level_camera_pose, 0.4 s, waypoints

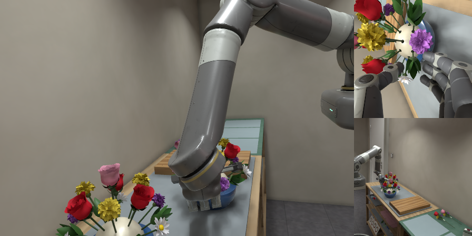R 40 304 661, 7 55 83, 7 83 -55, 39, tips 0 -31 175, 30 28 178, 0 31 178, -30 28 177. Base. Camera 426, -1 16 99, 100 9 0
R510576415507555583507583445039t500500500i500500500m500500500r500500500 B500500500

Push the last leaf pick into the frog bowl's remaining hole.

R509570410507556582507582443039i500501501m500499501r500502500
